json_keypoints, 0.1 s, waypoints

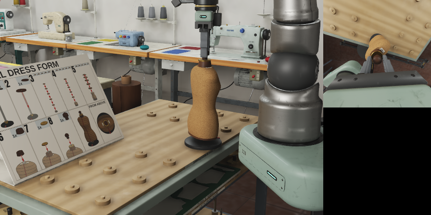R 139 -318 298, 0 0 -100, -46 -89 0, 33. Base. Camera 580 881 492, -24 -93 -27, -97 25 -1
{"arm": {"points": [139.4, -317.8, 417.6, 151.3, -294.2, 297.6, 127.2, -340.9, 297.5]}, "base": [0.0, 0.0, 0.000]}

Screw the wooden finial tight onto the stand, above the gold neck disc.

{"arm": {"points": [139.7, -318.3, 418.1, 139.1, -291.9, 298.1, 139.8, -344.4, 298.1]}}
